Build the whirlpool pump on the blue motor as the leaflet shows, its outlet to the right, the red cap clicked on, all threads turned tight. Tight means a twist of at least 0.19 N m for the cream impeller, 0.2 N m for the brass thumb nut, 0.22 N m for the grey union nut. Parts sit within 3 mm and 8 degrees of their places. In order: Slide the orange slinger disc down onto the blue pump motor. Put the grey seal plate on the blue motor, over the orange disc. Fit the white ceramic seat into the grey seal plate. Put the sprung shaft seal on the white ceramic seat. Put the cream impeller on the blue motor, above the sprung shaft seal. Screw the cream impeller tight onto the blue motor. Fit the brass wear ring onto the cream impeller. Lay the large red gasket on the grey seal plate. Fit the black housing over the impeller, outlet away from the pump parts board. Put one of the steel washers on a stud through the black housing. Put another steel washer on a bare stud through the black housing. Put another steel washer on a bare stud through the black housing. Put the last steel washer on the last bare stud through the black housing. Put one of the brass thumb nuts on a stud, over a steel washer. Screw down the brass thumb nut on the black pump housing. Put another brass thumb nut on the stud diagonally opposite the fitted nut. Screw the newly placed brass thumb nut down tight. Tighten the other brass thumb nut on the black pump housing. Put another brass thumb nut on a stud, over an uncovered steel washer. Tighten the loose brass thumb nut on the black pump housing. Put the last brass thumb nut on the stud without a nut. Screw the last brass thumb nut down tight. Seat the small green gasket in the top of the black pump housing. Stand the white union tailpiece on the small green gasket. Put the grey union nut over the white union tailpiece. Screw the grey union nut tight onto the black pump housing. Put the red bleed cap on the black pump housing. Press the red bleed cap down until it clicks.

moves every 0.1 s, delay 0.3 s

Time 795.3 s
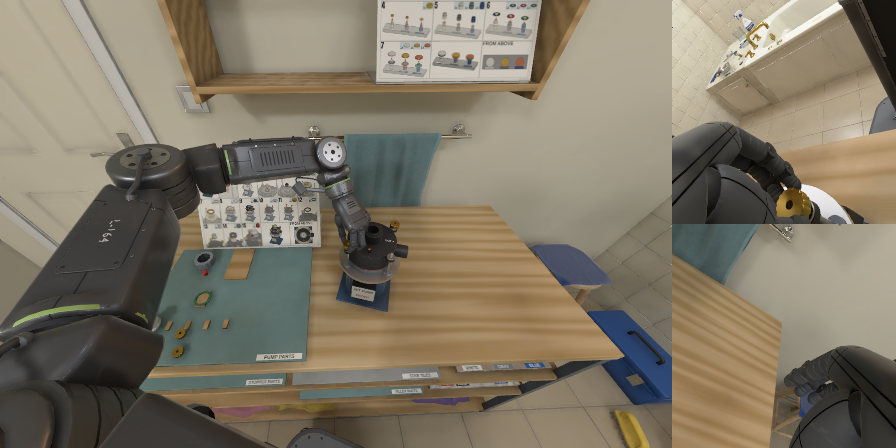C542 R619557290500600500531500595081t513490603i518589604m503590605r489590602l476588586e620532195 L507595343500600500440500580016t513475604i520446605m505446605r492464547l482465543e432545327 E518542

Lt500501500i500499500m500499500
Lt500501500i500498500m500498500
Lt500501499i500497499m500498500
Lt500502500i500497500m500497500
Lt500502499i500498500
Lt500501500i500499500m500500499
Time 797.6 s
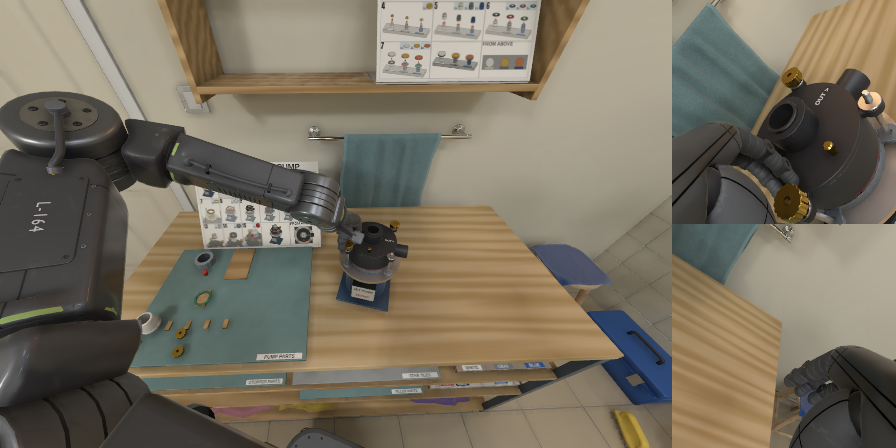C542 R619557290500600500531500595081t513490603i518589604m503590605r489590602l476588586e620532195 L507596343499600497455497411025t512479605i520441605m505442605r492466555l482467550e424527320 E518542

hold
hold
hold
hold
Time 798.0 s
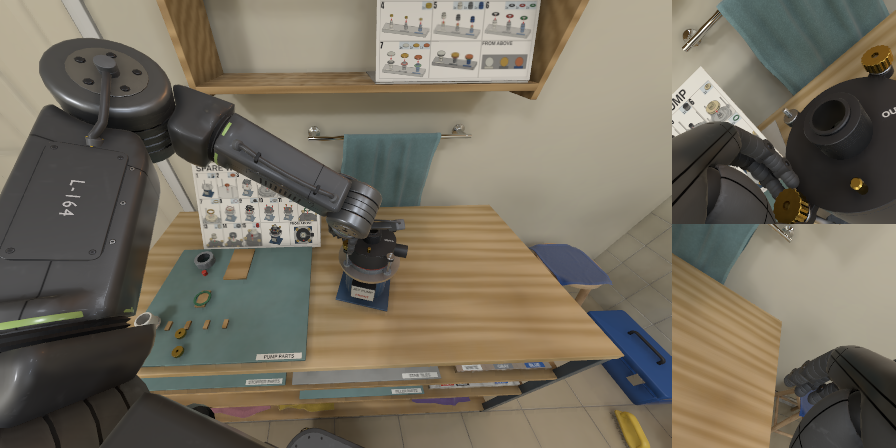C542 R619557290500600500531500595081t513490603i518589604m503590605r489590602l476588586e620532195 L507596343500600499514499401025t512479605i520442605m505442605r492466555l482467550e442516320 E518542

Lt500496500i500503500m500504500
Lt500495500i500504500m500505500
Li500504500
Lt500497499i499500500m500501500
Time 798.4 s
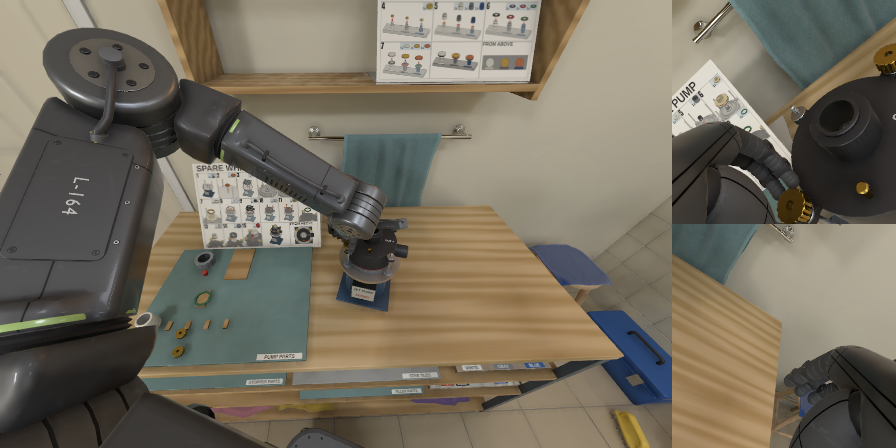C542 R619557290500600500531500595081t513490603i518589604m503590605r489590602l476588586e620532195 L507596343500600499518499402025t512479605i520442605m505442605r492466555l482467550e445515319 E518542

Lt502482494i499506498m500508496r500500499l501500499
Lt504470487i498513495m499514493r500500497l501500498
L498499499501503500500t505465483i498516494m499517492
L498499500500514500500t505465482i498516494m499517492l500500498
L498499500500528500500t505465482i498517494m499517492r500500498l500500498
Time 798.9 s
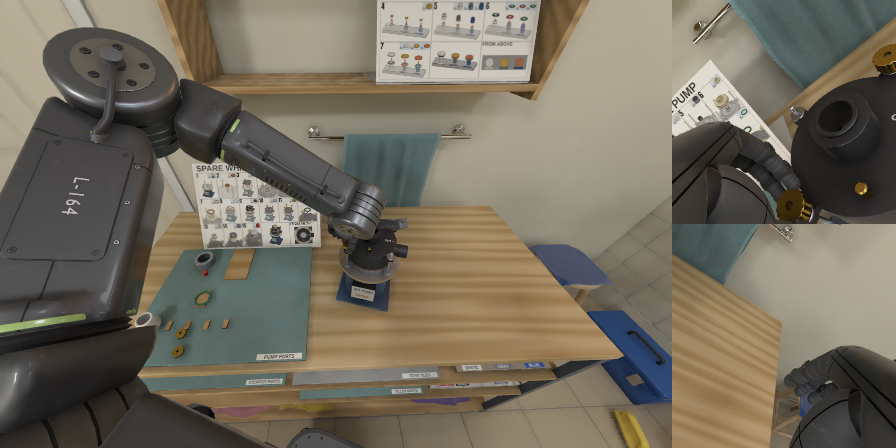C542 R619557290500600500531500595081t513490603i518589604m503590605r489590602l476588586e620532195 L507596343500600500518500402019t512477605i520445605m505445605r492466555l482467549e445515319 E518542

L499499500500547500500t505466483m499516492r500500498e452517500
L499499500500561499500t504468485i498515495m499514494r500500498l501500498e436533500
L499499500500571499500t504472488i498512496m501512495r500500498
L498500499500574499500t503476491i498510497m501510496r500500498l500499498e439539494
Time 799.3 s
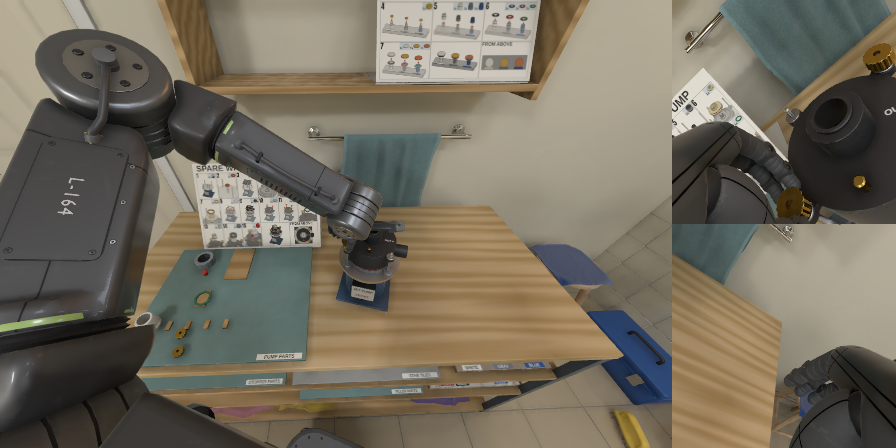C542 R619557290500600500531500595081t513490603i518589604m503590605r489590602l476588586e620532195 L507596343500600500507500400016t512475604i520446604m505447604r492466552l482467547e442515319 E518542

L498500499500573499500t502480493i498508498m501508497r500500498
L499500499500570498500t501484495i498507498m500507497r500499498e468532497
L500499500501568498500t501487496i499507498m500506498l500499499
L500499500500567497500m500507497
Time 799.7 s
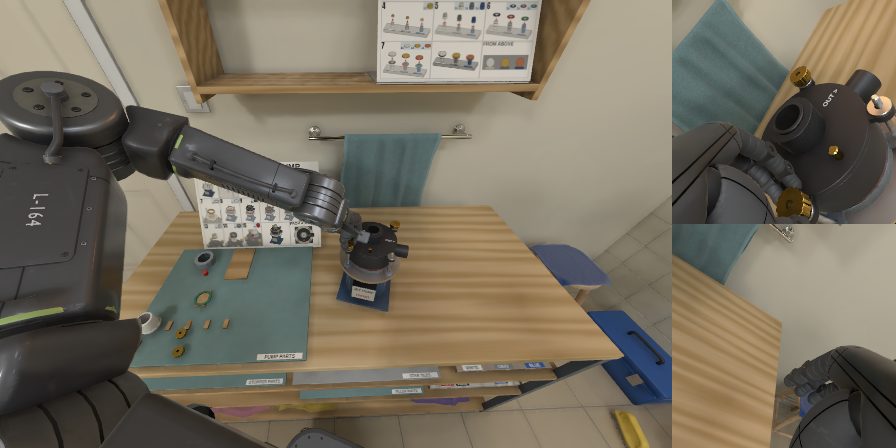C542 R619557290500600500531500595081t513490603i518589604m503590605r489590602l476588586e621532195 L507596343499600498443498418016t513475604i520446605m505447605r492466550l483467545e424524319 E518542

L499499500500569497500t502483495i499509498m500508497r500499499l500499499
L500500499499572498500t501479493i498511497m499510496
L500500498498575498500t501477491i498512496m499511496e534531521
L500500498498577498500i498513495r499499499
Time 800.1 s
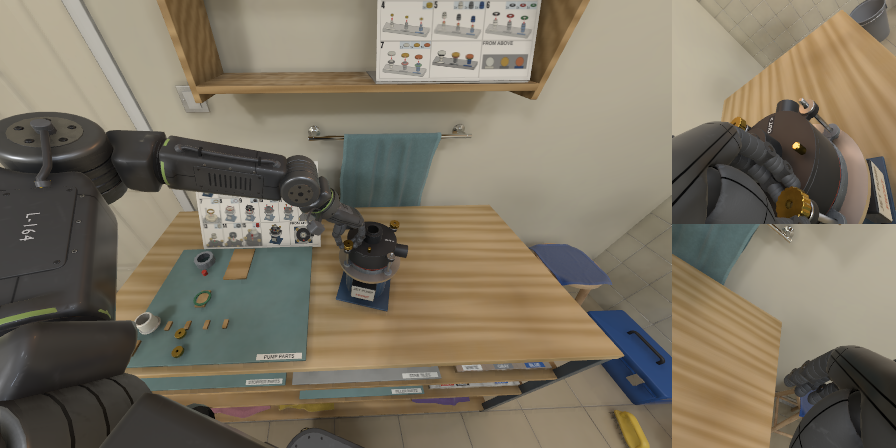C542 R619557290500600500531500595081t513490603i518589604m503590605r489590602l476588586e620532195 L507595343497600500403497477017t513475604i520445605m505446605r492466548l482465544e416533319 E518542

L500499497497564498500t500479492i499513496e546511518
L500499497498542498500t500480492
hold
hold
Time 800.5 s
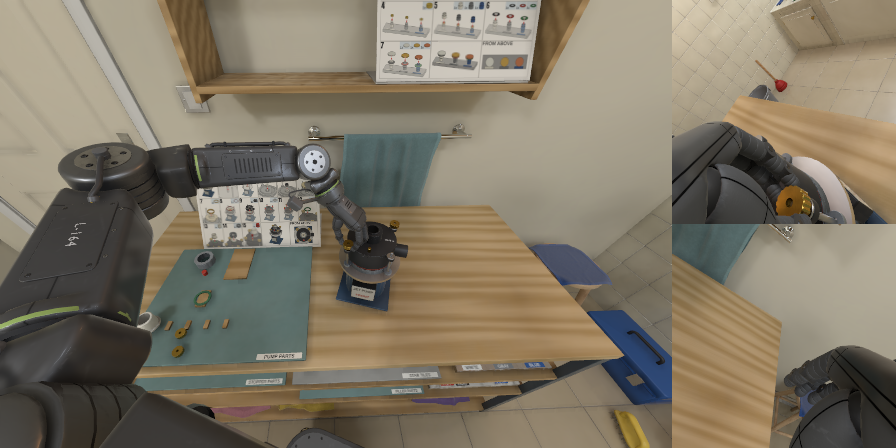C542 R619557290500600500531500595081t513490603i518589604m503590605r489590602l476588586e620532195 L507596344498600502414498551016t514474604i519444605m504446605r492465547l482465543e423544324 E518542

L499499498500503500500t501480493i498510497m500508497
Lt501480493i498509497
Lt501481494i499508498m501507497
Lt501483494m500507497
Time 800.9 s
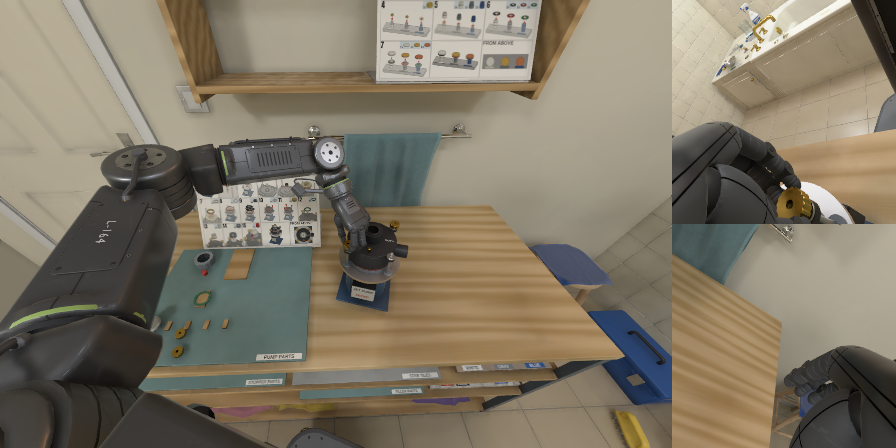C542 R619557290500600500531500595081t513490603i518589604m503590605r489590602l476588586e620532195 L507595343500600500437500578016t512475604i520446605m504447605r491464547l482465543e431545327 E518542

Lt500492498i500504499m500503499
Lt500500499i499500500m499500500
Lt500501500i499499500m500499500
Lt500501500i500498500m500498500
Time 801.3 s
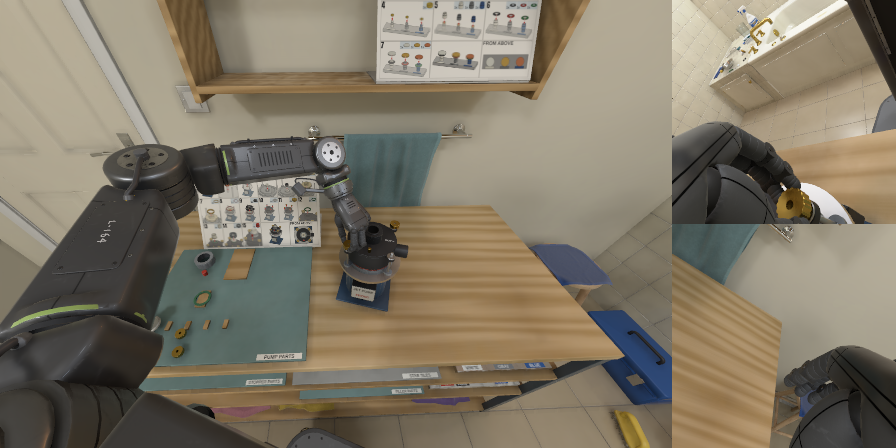C542 R619557290500600500531500595081t513490603i518589604m503590605r489590602l476588586e620532195 L507595343500600500438500578017t512475604i520446605m505447605r491464547l482465543e431545327 E518542

Lt500501500i500497500m500498500
Lt500501500i500497500m500497500
Lt500501500i500499500
hold
L499500499500491500500i500501500
L499500499500478500500r500500503l500502502
L498500499500460500500r500501503l500501502e470492489
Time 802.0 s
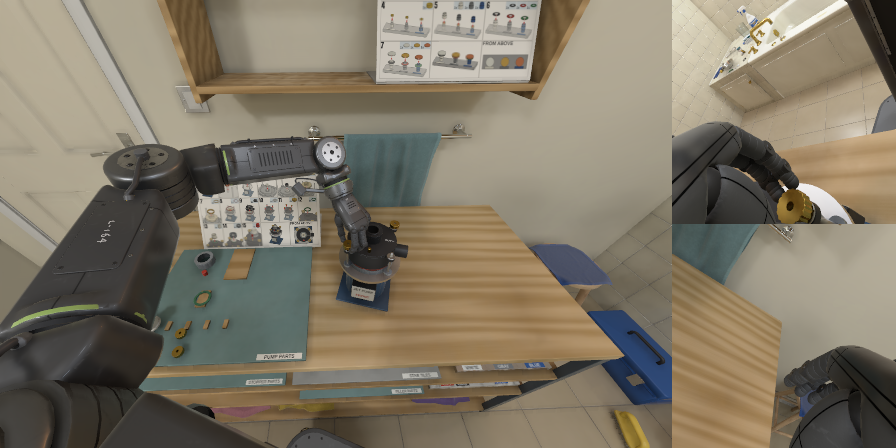C542 R619557290500600500531500595081t513490603i518589604m503590605r489590602l476588586e620532195 L507595343500600500438500579024t512479605i519442605m504443605r491464547l482465543e431545327 E518542

L498499499500444500500
L497499499500433500500i500499500l500500501e461476480
L498499499500427499500r500500502l500500502
L499498499501427498500m501499500l500500502
